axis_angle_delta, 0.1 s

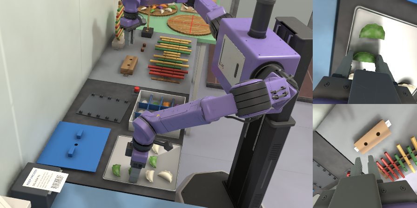R 440 -440 162, 0 0 -100, -77 -64 0, 18. L 529 259 18, 13 -4 -99, -27 -96 0, 55. Base. Camera 726 1117 926, -23 -79 -57, -97 22 9

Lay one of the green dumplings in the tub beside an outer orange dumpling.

right position: 0.0 0.0 0.0
left position: 0.0 0.0 0.0; rotation: 0.13 -0.99 0.01 0.3
base: 0.0 0.0 0.0
